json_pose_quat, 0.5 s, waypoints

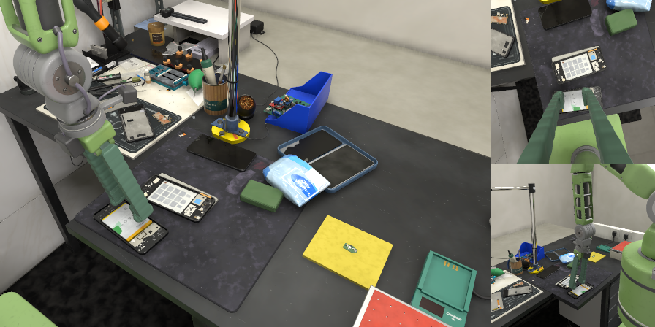R 490 -19 812, 18 -2 -98, -8 -100 1, 50. Camera 169 -486 1387, 63 39 -67, 54 -84 2
{"arm": {"position": [0.490, -0.019, 0.812], "rotation": [0.009, 0.995, -0.040, 0.090], "gripper": 0.050}}

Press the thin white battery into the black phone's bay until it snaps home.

{"arm": {"position": [0.537, -0.022, 0.871], "rotation": [0.018, 0.969, -0.039, 0.243], "gripper": 0.080}}
